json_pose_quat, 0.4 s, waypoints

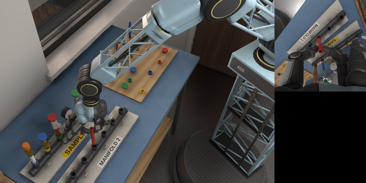R 782 -239 199, 7 -3 -100, 94 -34 7, 8, tips 0 -16 175, 30 107 171, 0 16 177, -30 95 177. Base. Camera 1024 362 1154, -40 -52 -75, -81 59 2
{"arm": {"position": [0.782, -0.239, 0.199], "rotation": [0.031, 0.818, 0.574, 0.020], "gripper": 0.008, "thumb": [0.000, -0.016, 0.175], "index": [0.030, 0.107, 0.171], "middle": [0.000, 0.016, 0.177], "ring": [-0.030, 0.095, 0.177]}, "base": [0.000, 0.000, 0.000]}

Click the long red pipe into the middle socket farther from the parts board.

{"arm": {"position": [0.782, -0.238, 0.194], "rotation": [0.032, 0.818, 0.574, 0.021], "gripper": 0.000, "thumb": [0.000, 0.010, 0.161], "index": [0.030, 0.108, 0.171], "middle": [0.000, -0.025, 0.153]}}
